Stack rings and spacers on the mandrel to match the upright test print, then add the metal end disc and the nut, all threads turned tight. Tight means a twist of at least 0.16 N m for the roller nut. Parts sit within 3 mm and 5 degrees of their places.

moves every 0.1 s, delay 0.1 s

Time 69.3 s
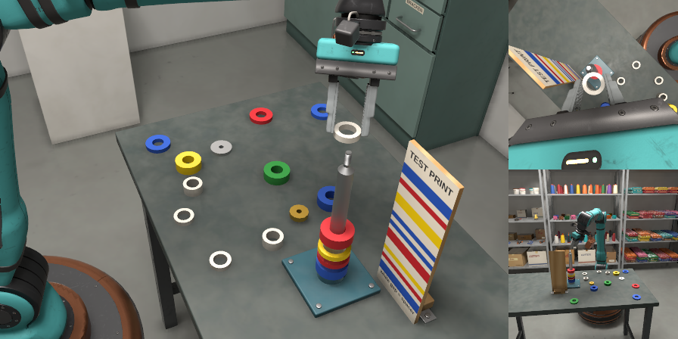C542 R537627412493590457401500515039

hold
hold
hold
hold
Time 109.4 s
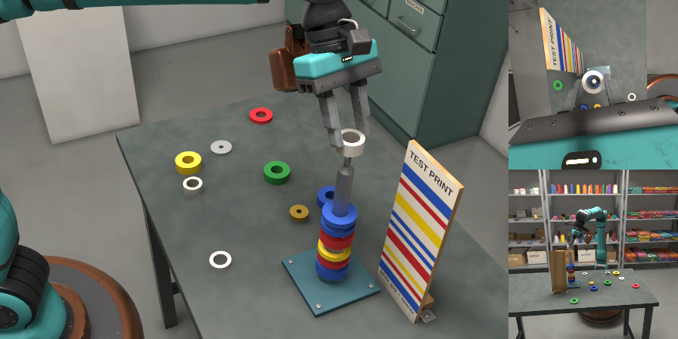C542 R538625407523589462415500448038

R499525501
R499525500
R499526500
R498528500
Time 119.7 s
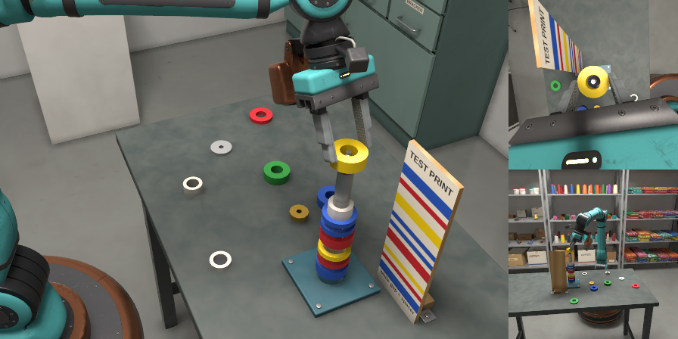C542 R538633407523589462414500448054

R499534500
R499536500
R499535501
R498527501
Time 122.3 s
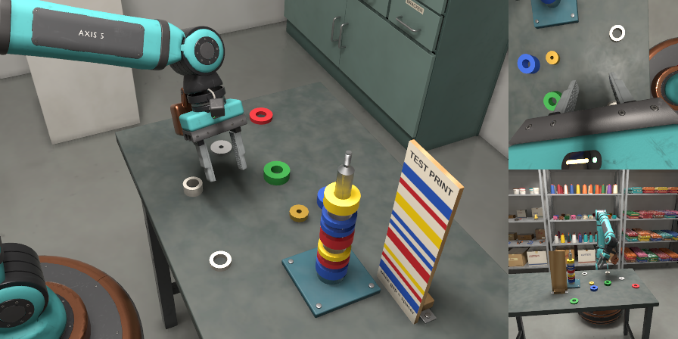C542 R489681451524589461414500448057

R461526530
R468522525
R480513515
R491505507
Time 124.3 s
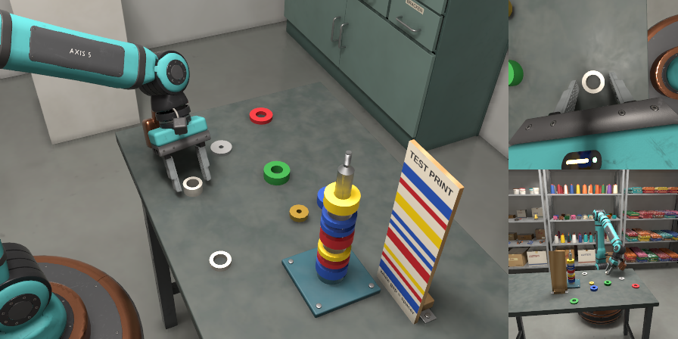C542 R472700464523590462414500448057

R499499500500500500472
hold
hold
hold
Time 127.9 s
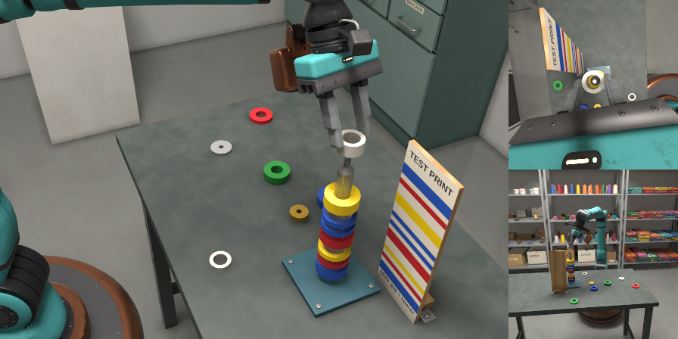C542 R538625407523590462414500448039

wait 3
R498508501
R498518500
R498524500
R498524500
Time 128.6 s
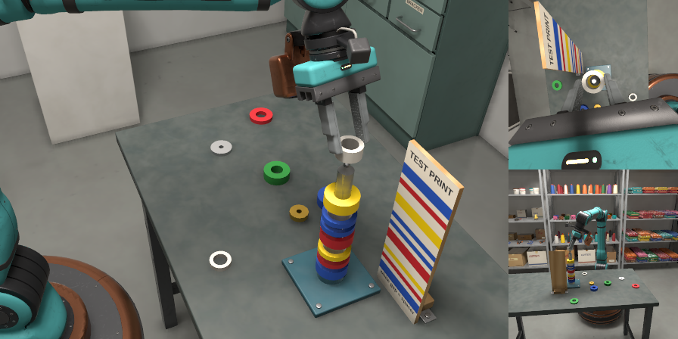C542 R538630407523590462414500448039

R498524501
R498526501
R498527501
R498526500
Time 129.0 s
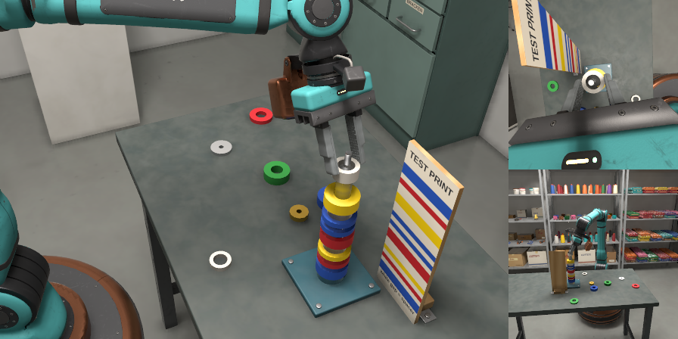C542 R537640407523589462414500448039

R498521500
R499515500500500500518
hold
R499502501
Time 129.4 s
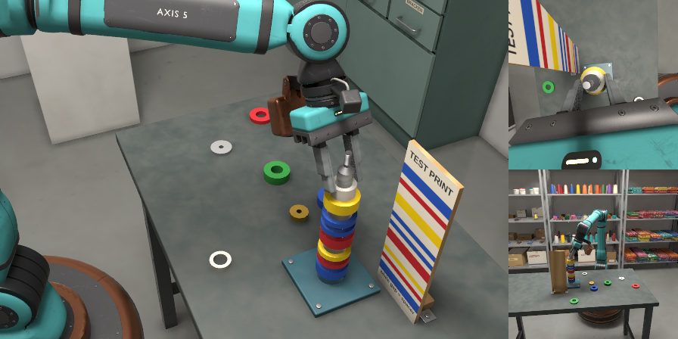C542 R537647407523589462414500448051

hold
hold
hold
R490496514500500499516
R482495529
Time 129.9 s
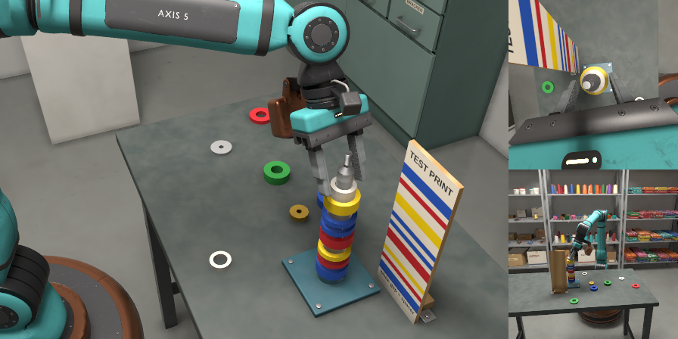C542 R537648407523589462414500448057

R477498542
R479505547
R483514551
R485520555
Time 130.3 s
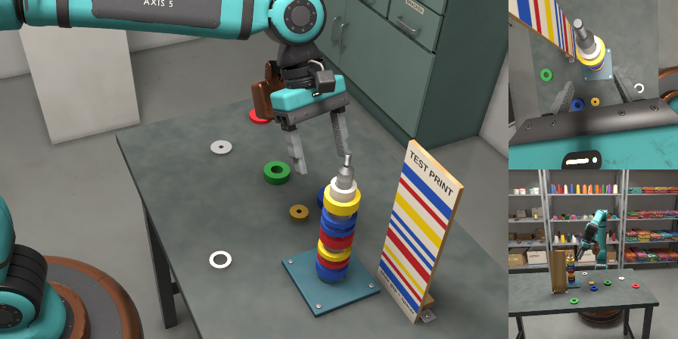C542 R530648423524589461414500448073

R487524557
R487525558
R487525557
R487525557
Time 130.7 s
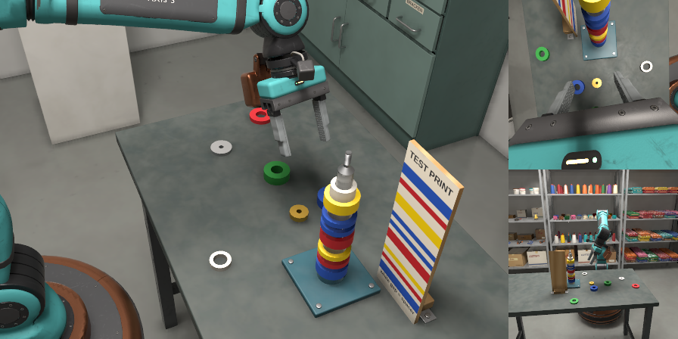C542 R526657444524589461414500449073

R487525557
R488525558
R488525558
R488525558
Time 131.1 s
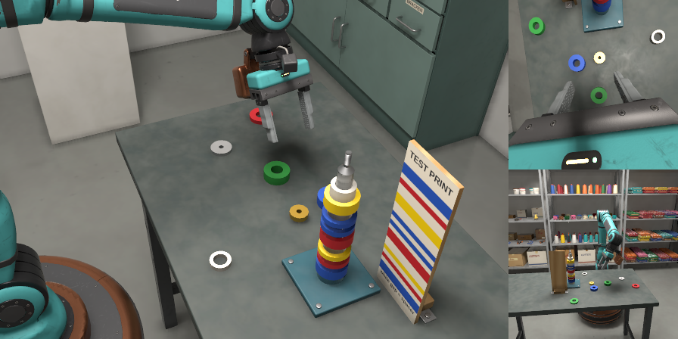C542 R521667465524589461414500449073

R488525557
R488525557
R488525558
R488525558
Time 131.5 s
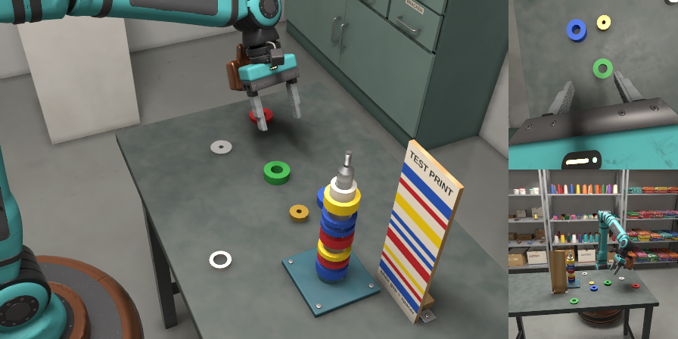C542 R517676486524589461414500448073

R488525558
R488525557
R488525557
R488524556
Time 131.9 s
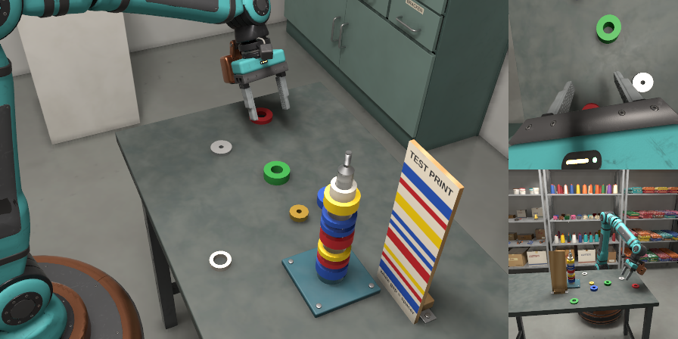C542 R512686508524589461414500449073

R489521550
R491518540
R495510524
R498504510
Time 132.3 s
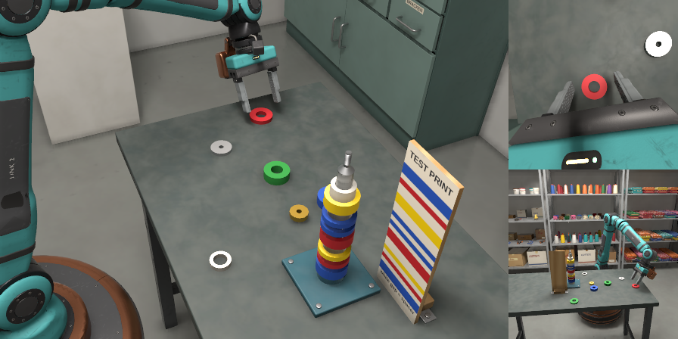C542 R509694526524589461414500448073

hold
hold
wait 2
R500499498
R501499497
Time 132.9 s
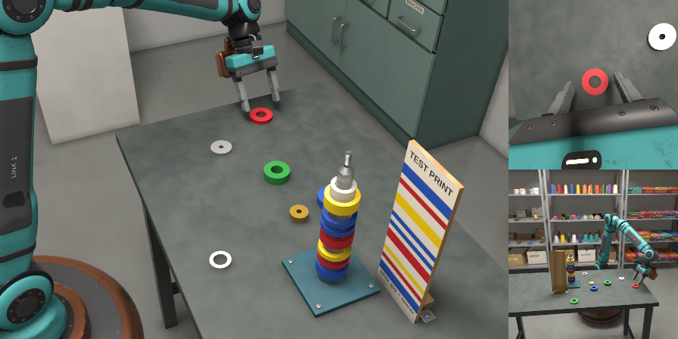C542 R509695527523589461414500448073

hold
hold
hold
R499508499
R499517500
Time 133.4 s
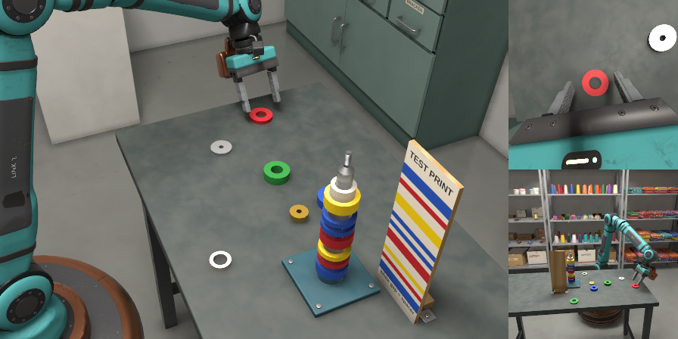C542 R509695527523589462414500448073

R499520500
R500515500
R500507499
hold
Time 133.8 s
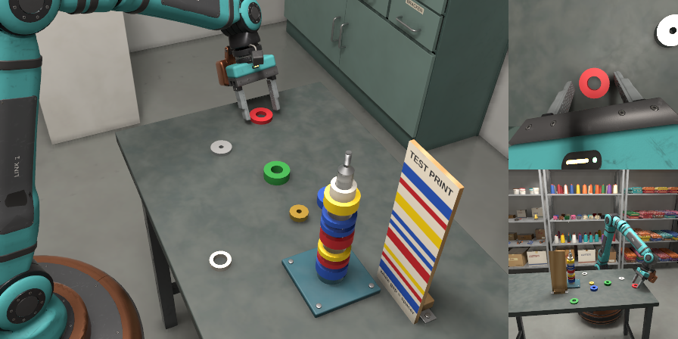C542 R509701527523589461414500448073

hold
R499499499501500500472
hold
hold
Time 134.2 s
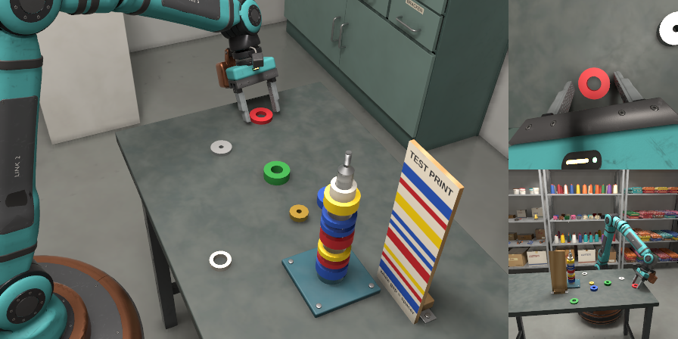C542 R509702527523589462414500448063

hold
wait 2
R500486499
R500474497
R503466486
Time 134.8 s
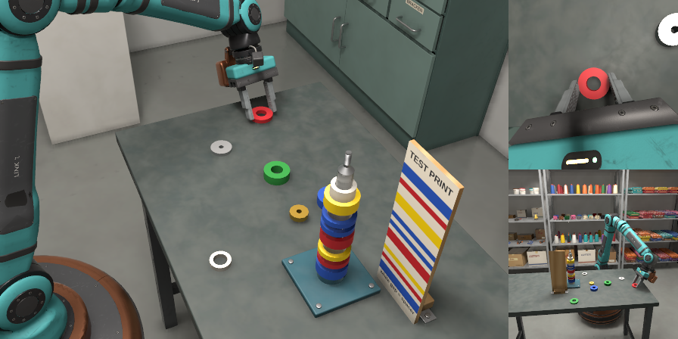C542 R509700527523589462414500448053

R506467473
R510468460
R511467452
R512465448499500500500
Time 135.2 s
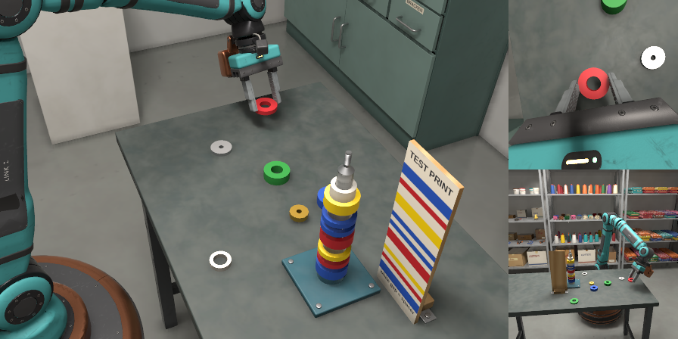C542 R511688517523590463414501448053

R512465447
R512465447
R512465448
R512464448
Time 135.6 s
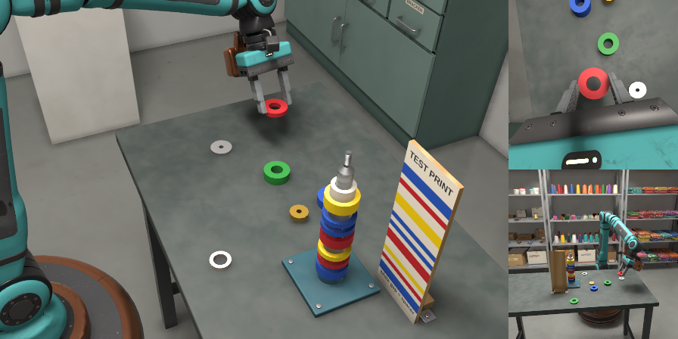C542 R516675497523590462414500448053

R512464448
R512464448
R512463449
R512464449
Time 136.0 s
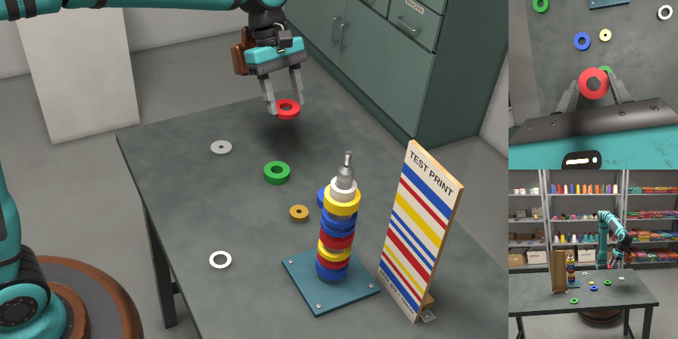C542 R521662478523590462414500448053

R512464449
R511464448
R511465448
R512464448
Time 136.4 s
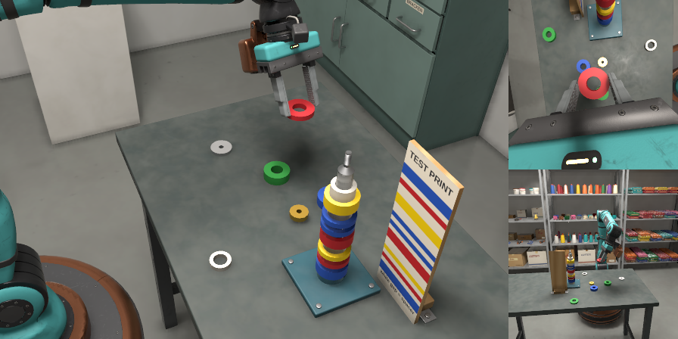C542 R525649459523590462414500448053

R512465448
R512466448
R512467447
R512469446
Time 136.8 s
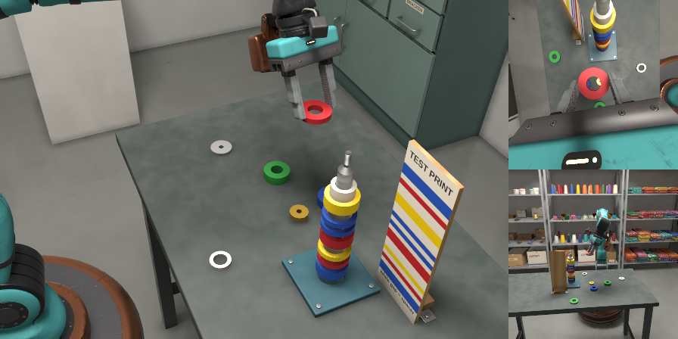C542 R530637440523590462414500448053

R513472445
R513478444
R513484444
R511493451
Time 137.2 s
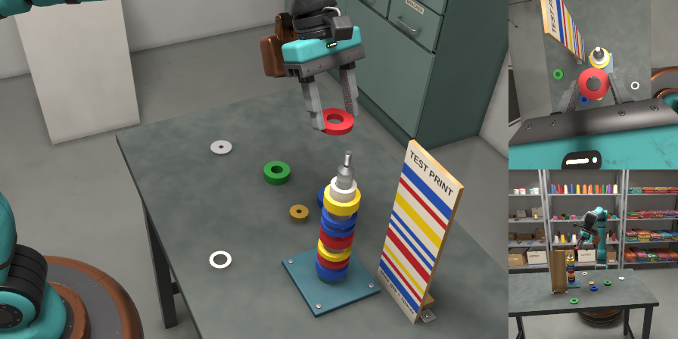C542 R535628419523590462414500448053

R508500462
R504502478
hold
hold
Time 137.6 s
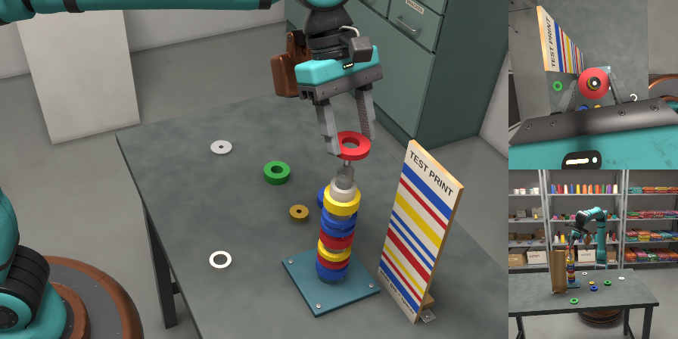C542 R538627406523589462414500448053

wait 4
R498499501
R498499502
R498498502
hold
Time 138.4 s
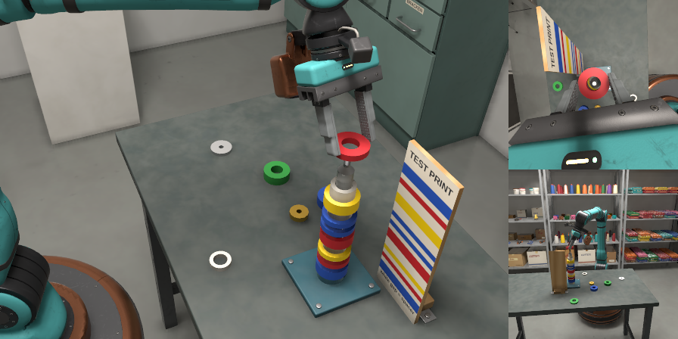C542 R538627406523589462414500448053

hold
hold
R498509500
R498519500
R498526500
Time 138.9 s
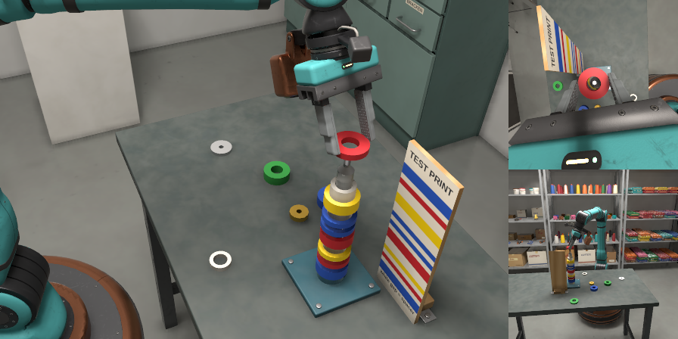C542 R538628407523589462414500448053

R499525501
R498525501
R498524500
R498520500
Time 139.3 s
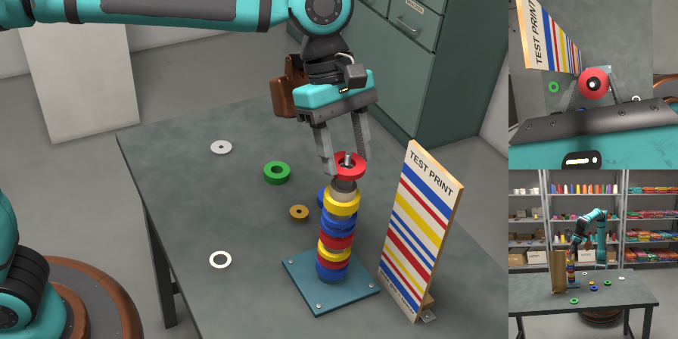C542 R538638407523589462414500448053

R499515500501500500520
R499507501
hold
hold
